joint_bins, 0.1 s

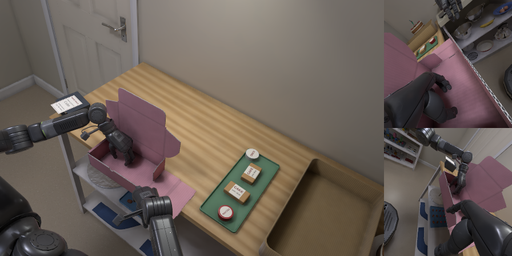R joints 56 78 -67 131 84 -45 -10, 337 -209 965, 4 6 -100, 52 85 7, 89, tips 15 -5 124, 23 95 127, 6 101 125, -10 40 66, -21 39 59. L joints 47 19 -43 79 68 -78 -45, 500 51 878, 1 1 -100, -15 99 1, 44, tips 15 -18 124, 24 -76 126, 7 -77 126, -10 -40 66, -22 -39 59. Torso joints 339. Base. Camera -51 -589 1893, 62 36 -70, 58 -81 9

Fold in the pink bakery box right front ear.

124 126 126 127 120 132 133 233 128 128 128 128 128 128 128 128 128 128 128 128 128 128 128 128 128 128 128 128 128 128 113 128 128 128 128 128 128 128 129 128 128 128 128 128 128 128 128 128 128 128
